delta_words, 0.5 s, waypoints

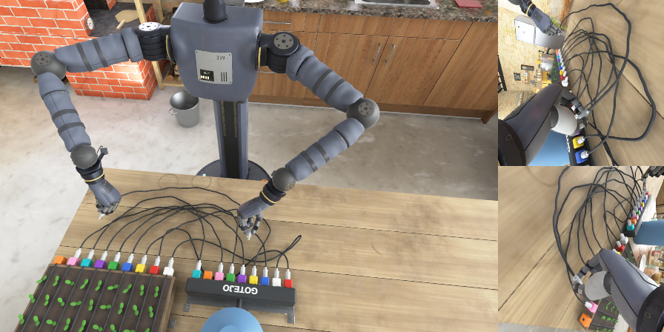R -500 907 502, -47 82 -32, 88 41 -24, 2, tips 15 35 124, 16 59 126, 6 44 65, -10 42 58, -21 41 53. L 6 908 429, -1 85 -53, 100 -1 -4, 2, tips 14 -35 124, 16 -60 125, 6 -44 67, -10 -41 61, -21 -40 54. Base. Camera 990, 0 79 61, 100 -1 0

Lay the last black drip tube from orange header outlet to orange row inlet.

R left 90 down 9 near 65 tipnear 7 ccw 12 tipright 3 close 2t500505499i501494499m500500501r500499502l500500502 L left 107 down 7 near 42 tipnear 1 cw 3 tipleft 1 close 2t501497499i501504499m500500500r500500500l500500500 B500500500
